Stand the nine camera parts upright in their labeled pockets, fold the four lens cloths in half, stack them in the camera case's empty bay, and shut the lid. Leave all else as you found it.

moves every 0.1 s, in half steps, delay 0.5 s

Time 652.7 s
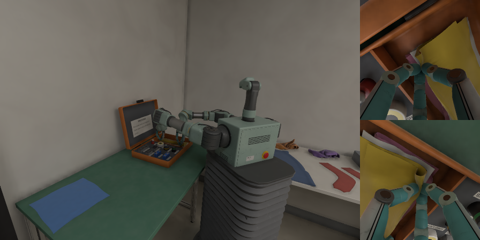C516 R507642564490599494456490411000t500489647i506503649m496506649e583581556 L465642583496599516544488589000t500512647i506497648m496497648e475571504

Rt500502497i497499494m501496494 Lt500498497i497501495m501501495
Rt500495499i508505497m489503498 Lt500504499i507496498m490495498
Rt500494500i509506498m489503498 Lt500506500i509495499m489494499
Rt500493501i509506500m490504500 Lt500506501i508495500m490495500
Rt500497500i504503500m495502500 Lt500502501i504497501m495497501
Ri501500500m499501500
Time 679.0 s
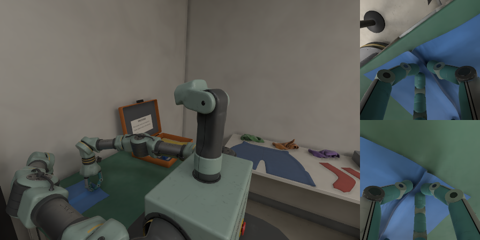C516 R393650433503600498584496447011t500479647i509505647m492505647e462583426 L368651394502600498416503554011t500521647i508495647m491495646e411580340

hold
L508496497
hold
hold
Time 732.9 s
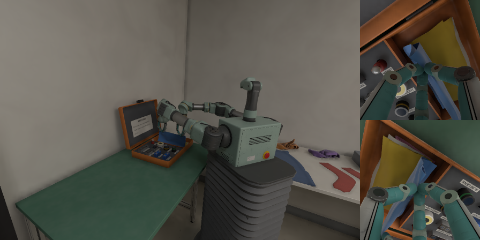C516 R509624564495600505456502410000t500486645i506501647m496501647e582566552 L468624584493599509544495590002t500516644i504501647m494501647e482560508

R510510512503500500500 L509508508504500498500
R512510511 L510508510504500498500
R510510510501500499500 L510508510
R510510510503500500500 L510508510503498500500
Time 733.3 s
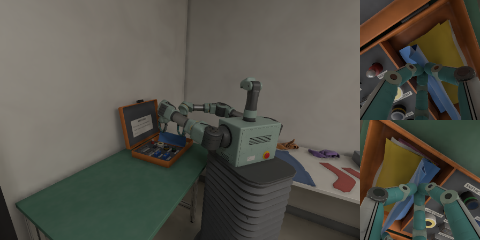C516 R510625566495600506457503410000t500486645i506501647m496501647e583566553 L469626586492599511544494590002t500516644i504501647m494501647e482561509

R510508510504500498500 L509508508503498500500
R512508511 L510510507506498500500
R512508511 L510510507
R512510511503498500500 L510510507
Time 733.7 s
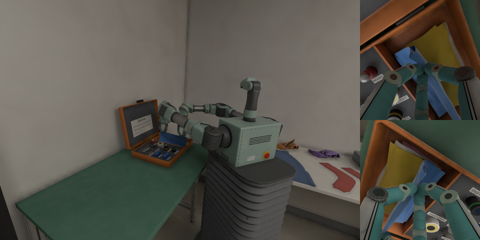C516 R511628568496600507457505410000t500486645i506501647m496501647e584568554 L470628588493599513544492590002t500516644i504501647m494501647e483563510

R510510510 L509508508503500500500
R512510511504498498500 L510508510504500498500
R510510512 L510508510506498500500
R509510511 L510508507
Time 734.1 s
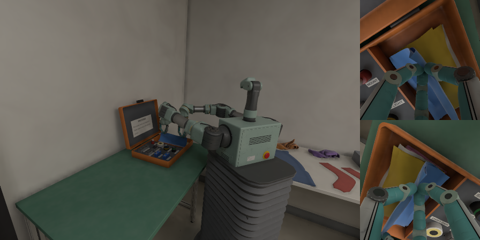C516 R512630570497600509457507410000t500486645i506501647m496501647e584569555 L471630590493599515543490590002t500516644i504501647m494501647e483565511

R510508510501500499500 L510508507503498500500
R509508508 L509506505503500500500
R510506507503500500500 L509506505504500498500
R509504505 L507504504
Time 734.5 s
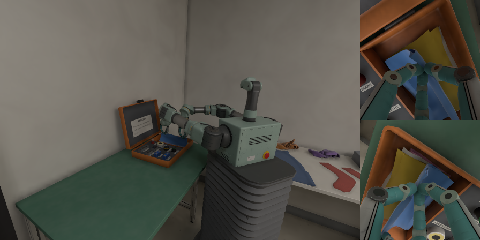C516 R513632573497599511458508410000t500486645i506501647m496501647e585570556 L472632592494598517543488590002t500516644i504501647m494501647e484566511

R507502504 L506502503
R506502503 L506500503
L506500500
hold
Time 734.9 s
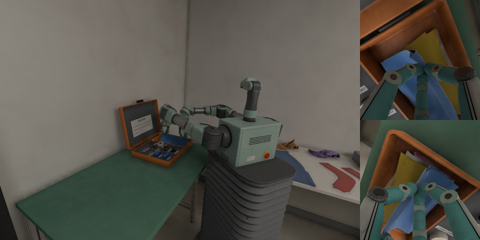C516 R514634575498599511458509410000t500486645i506501647m496501647e586571556 L473634594494598519542486590002t500516644i504501647m494501647e484568512

hold
hold
R504498498 L504496498501500501500
R506498500501500499500 L504498498
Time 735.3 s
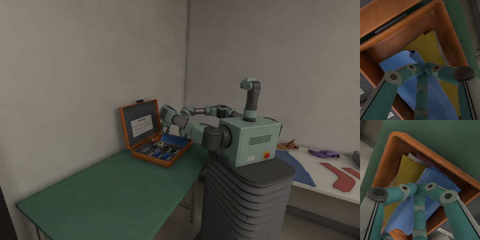C516 R515635576498599512458510410000t500486645i506501647m496501647e586571557 L474635595494598520542485590002t500516644i504501647m494501647e484569512

R506500503 L506500500503500500500
R506502503 L507502501
R507504504503498500500 L507504504
R509506505 L509504505503500500500
R510508507503500500500 L509506505
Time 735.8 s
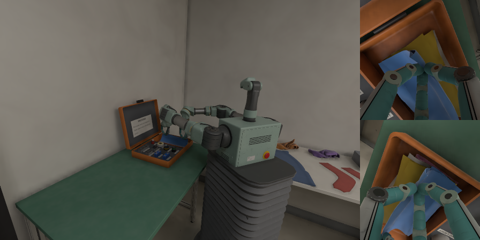C516 R515635576498599512458510410000t500486645i506501647m496501647e586572557 L474635595494598520542484589002t500516644i504501647m494501647e484569512

R510508510 L509506505506500500500
R509510508504500498500 L507508507
R510510510 L509508508506498500500
R509510508504500498500 L509510508
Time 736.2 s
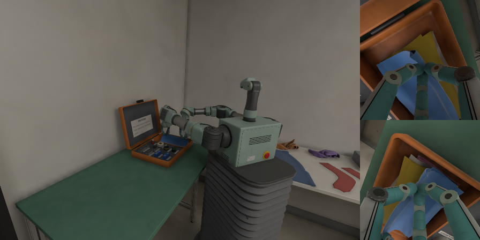C516 R515636577498599513458511410000t500486645i506501647m496501647e586572557 L475636596494598521542483589002t500516644i504501647m494501647e484569513

R510508510 L510508507506500500500
R510508510503500500500 L510508507504500498500
R510508510504500498500 L510508507506500500500
R509510508 L509508508506500500500
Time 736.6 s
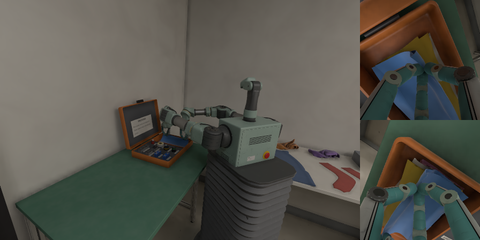C516 R516638578499599514458513410000t500486645i506501647m496501647e587573557 L475638597494597523542481589002t500516644i504501647m494501647e484571513

R509510508504500498500 L510508507506500500500
R510508507504500498500 L509508505504500498500
R509506505 L509508505504500498500
R507506504 L507506504
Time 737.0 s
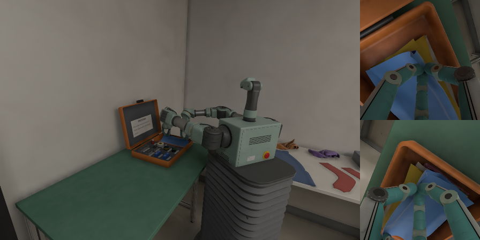C516 R517640580500599516458515410000t500486645i506501647m496501647e587574558 L476640599495597525541479589002t500516644i504501647m494501647e485572513

R506504503503500500500 L506504503503500500500
R506502503 L504500501
R506500500 L506500500
hold
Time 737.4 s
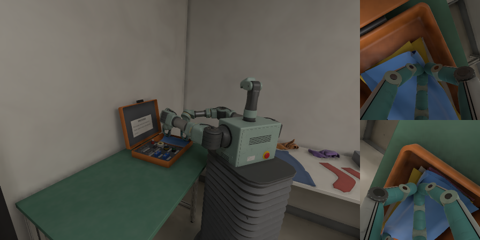C516 R519642582501598519459517411000t500486645i506501647m496501647e587575558 L478642601495596528541476588002t500516644i504501647m494501647e485574514

hold
R504498498
hold
hold
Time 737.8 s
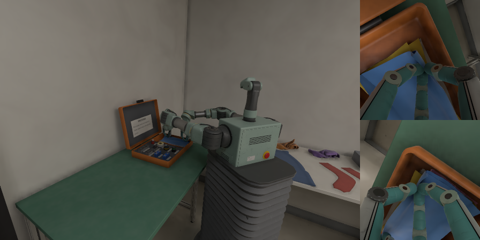C516 R519643583501598520459519411000t500486645i506501647m496501647e588575558 L478643602496595530541475588002t500516644i504501647m494501647e485575514

R503498497
R503498497500502500500 L501498496
R503500494
R501500493 L501500496
R501500493499502501500 L503500494499502501500
R501500493 L503500494
R501500493497502500500 L501500493
R500500492497502500500 L501498493499502501500
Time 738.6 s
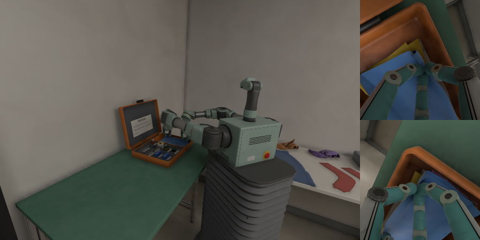C516 R519643583501598520459519411000t500486645i506501647m496501647e588576558 L478643602496595530541475588002t500516644i504501647m494501647e485576514

R498498490 L500498492
R500498489499502501500 L500498492499502501500
R500498489 L501496493499502501500
R500498489 L501496493
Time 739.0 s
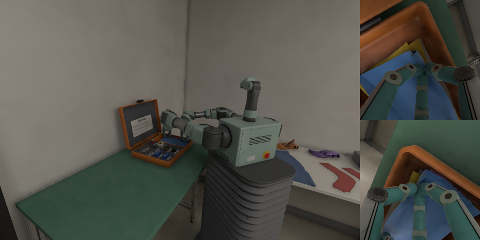C516 R519644582501598520458518411000t500486645i506501647m496501647e587576558 L478644602496596529542475587002t500516644i504501647m494501647e485576514

R500496492499502501500 L501496493499502501500
R500496492
R500496492
R500498492 L503496494
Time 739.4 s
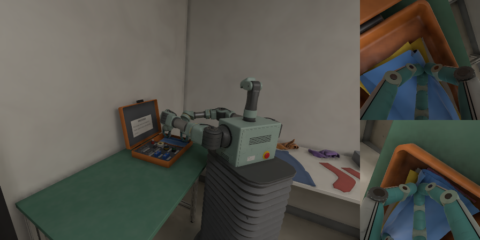C516 R518644581501598518457517411000t500486645i506501647m496501647e586576557 L477644601495596529542476587002t500516644i504501647m494501647e485576514

R501498493
hold
hold
L503496497
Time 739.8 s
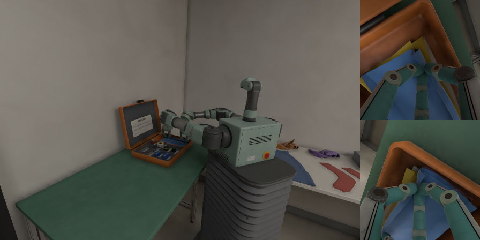C516 R517644580501598518456516412000t500486645i506501647m496501647e586577557 L477644600495596528544477587002t500516644i504501647m494501647e485576513

hold
hold
hold
R503494497499500501500 L503494494
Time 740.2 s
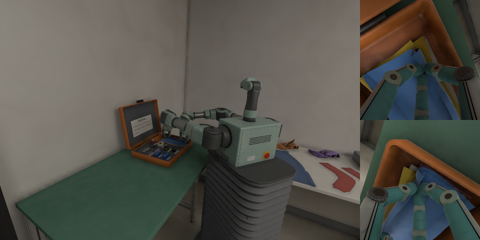C516 R517644579501598517456516412000t500486645i506501647m496501647e586577557 L477644600495596528544477587002t500516644i504501647m494501647e484575513

R503492494 L503492494497500500500
R501488493 L501488493
R501486493499500501500 L501486493496500502500
R501482493 L501482490496500502500
R500480492496498502500 L500480489496500502500
R500476489 L498476487494500500500
R498474487496498502500 L497474486494500500500
R497472486 L497474486494500500500
